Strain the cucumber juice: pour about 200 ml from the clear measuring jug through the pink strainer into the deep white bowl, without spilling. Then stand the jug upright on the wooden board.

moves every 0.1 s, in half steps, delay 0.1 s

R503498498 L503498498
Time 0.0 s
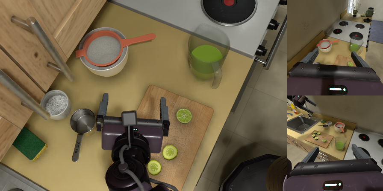C568 R585664356414550505499489599110e706668366 L481669316497550586599515495110e519679207

L506502501500502500500
L509508503502506499500
L515516509502512499500
L520526516502518496495
L527538523503524493500
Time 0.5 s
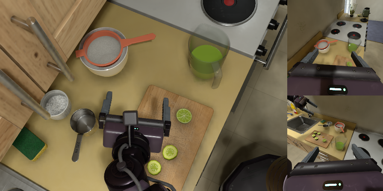C568 R585664356414550505499489599110e706668366 L483672317503550587598514488105e519679207

L535546527504530495490
L537550528504534495500
L537552528505536492490e472496519
L536554529505536492500
L536552529503534493490
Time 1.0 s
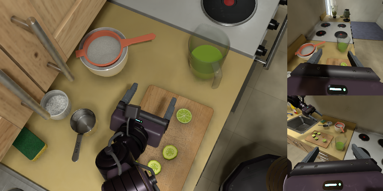C568 R585664356414550505499489599110e706668366 L492686326533545583591508459085e515679209

L537552528503534493500
L539552527503534493490
L536552526505534492500
L536552526505534492491
L536552526504536495500e446482564
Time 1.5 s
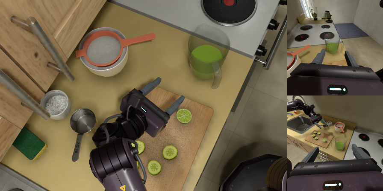C568 R585664356414550505499489599110e706668366 L501701334562539568573504432058e504673218

L535552525504536495490
L535552525503534493500
L535552525503534493492
L533552524503534493500
L531550522505534492500
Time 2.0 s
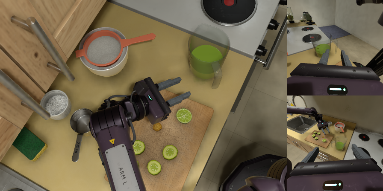C568 R585664356414550505499489599110e706667366 L510716341584532544546503411038e490667239

L530546521504530495500
L525538517502524496500
L518526510502518496500
L513516506502512499500
L508508502500508500500
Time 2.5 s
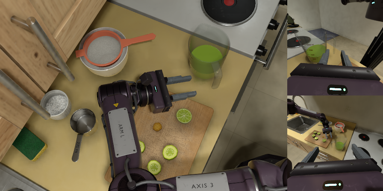C568 R585664357414550505499489599110e706667366 L516727346594526523523504403038e483665263

L504502499
hold
L502498499
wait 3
L503496498
L505496497
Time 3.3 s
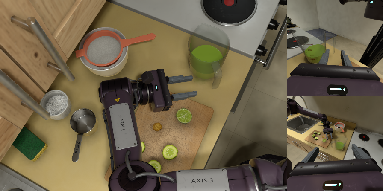C568 R585664356414550505499489599110e706667366 L517728347594526521521504402038e483665267

hold
hold
hold
L513502501
L524506504
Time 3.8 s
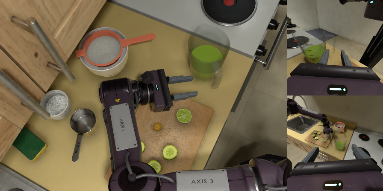C568 R585664356414550505499489599110e706667366 L517728347594526521521504402038e483665266

L542510509501498502500
L554512513503496501500
L555512512502496499500
L551512512
L544512509
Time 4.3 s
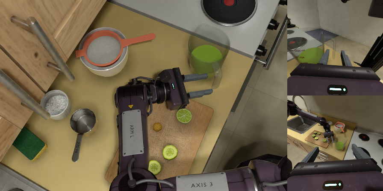C568 R585664356414550505499489599110e706667366 L529731350594526523523504403038e483668263

L536508508
L529506505
L524504504
L516502502
hold
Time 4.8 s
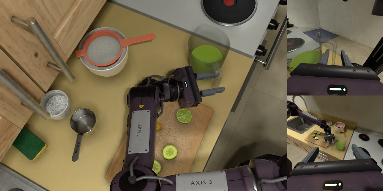C568 R585664356414550505499489599110e706667366 L537734352594526523523504403038e483669265

hold
L501498497500500500462
hold
hold
hold
hold
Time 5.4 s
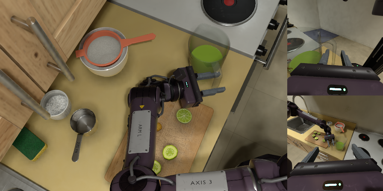C568 R585664356414550505499489599110e706667366 L537734352594526523523504403038e483669265

hold
hold
hold
L503496498
L503490498
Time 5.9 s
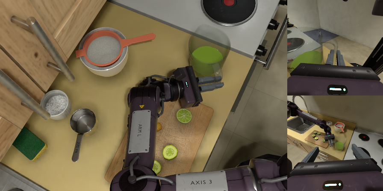C568 R585664356414550505499489599110e706667366 L537734352594526523523504403009e483669265

L503482498
L503470501
L503464501
L502466499
L502472499
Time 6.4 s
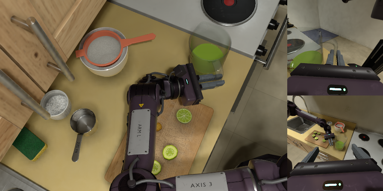C568 R585664356414550505499489599110e706667366 L538729352594526523523503403009e483668263

hold
L502494499
hold
R503500498 L503496498506500501500
L503496498
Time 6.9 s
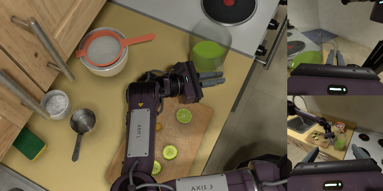C568 R585664356414550505499489599110e706667366 L537726352594526523523503403009e483668262

hold
L502494499
L502486499
L501474502504498499500
L499454510504494499500
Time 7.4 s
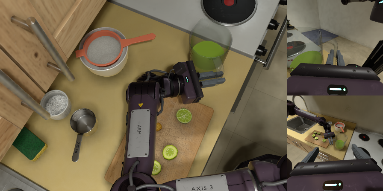C568 R585664356414550505499489599110e706667366 L537725352594526523523504403009e483667261

L492436520504488502500
L477424534504482502500
L462420548504480499500
L448422556503476498500
L438428555499472498500
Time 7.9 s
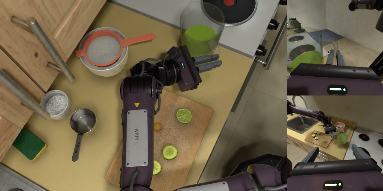C568 R585664356414550505499489599110e706667366 L532708360590526535535504406009e484665256

L432436542494470494500
L430444529489470490500
L434456512485472488500
L437464498484474487500
L441472486485474484500
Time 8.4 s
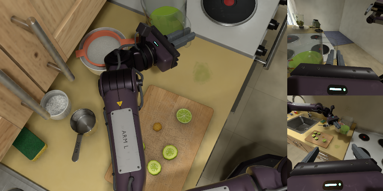C568 R584664356414550505499489599110e706667366 L513693370579526555559490420009e485664252

L447478477485476484500
L451484470484480482500e507506471
L456488466484480479500
L462492467483482478500
L468500469483484478500
